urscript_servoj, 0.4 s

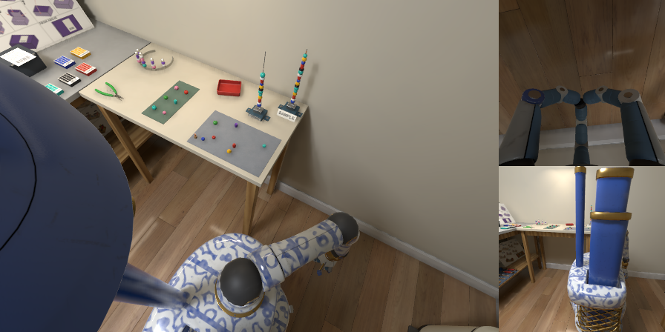R joints 35 87 -7 81 29 14 -114, 397 -292 227, -1 0 -100, 64 77 -1, 7, tips 0 -11 132, 9 6 132, -11 5 132. Torso joints 240. Base. Camera -22 -23 1479, 50 21 -84, 47 -88 6
servoj([0.6086, 1.5124, -0.1286, 1.4111, 0.5109, 0.2514, -1.9886])
rq_move(242)
set_thumb([0.000, -0.011, 0.132])
set_index([0.009, 0.006, 0.132])
set_middle([-0.011, 0.005, 0.132])
set_torso([0.240])
set_base([0.000, 0.000, 0.0000])

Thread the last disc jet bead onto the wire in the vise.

servoj([0.6086, 1.5296, -0.1293, 1.3927, 0.5122, 0.2536, -1.9872])
rq_move(255)
set_thumb([0.000, -0.010, 0.131])
set_index([0.007, 0.006, 0.131])
set_middle([-0.006, 0.002, 0.128])
set_torso([0.280])
